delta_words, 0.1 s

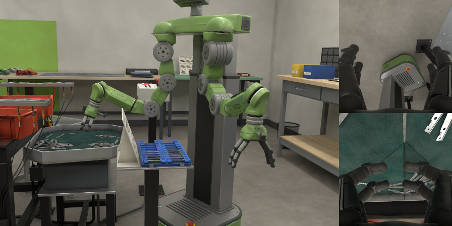R -475 451 1819, -36 93 -5, 14 0 -99, 25, tips 18 -20 131, 18 20 131, -18 20 130, -18 -20 131. L 315 400 1163, 0 100 0, -99 0 -10, 126, tips 18 74 147, 18 -74 147, -18 -74 147, -18 74 147. Base. Camera 514, 0 18 98, 100 -2 0

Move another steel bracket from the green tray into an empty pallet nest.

R right 29 down 5 away 60 cw 1 tipleft 1 open 1i500501500m500500500r500500500 B500500500
